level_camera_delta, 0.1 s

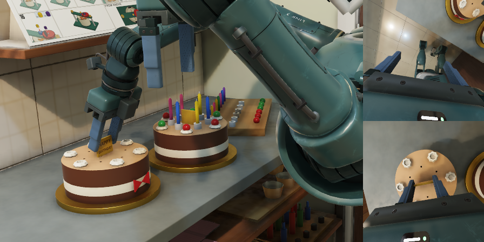R -177 315 1032, -34 91 22, 54 0 84, 45. L -22 139 787, 0 100 0, 39 0 92, 110. Base. Camera 427, -2 27 96, 100 6 0

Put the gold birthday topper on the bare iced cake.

R500500500500500500510 L500500500 B500500500
